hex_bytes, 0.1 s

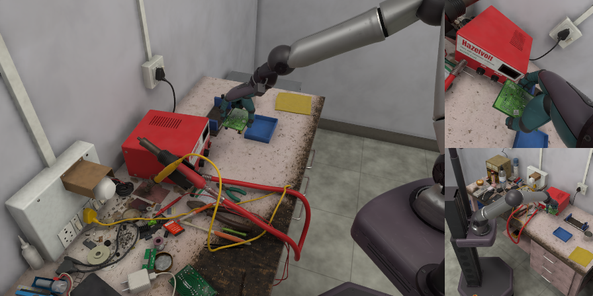R 40 576 823, 0 100 -1, -92 0 38, 57, tips 15 11 125, 24 84 125, 7 81 125, -10 41 63, -22 39 57. Camera 721, -1 64 77, 100 1 0

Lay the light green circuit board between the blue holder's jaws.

71189D8368047F67E28F6800800800800800800800800800800800800800800800
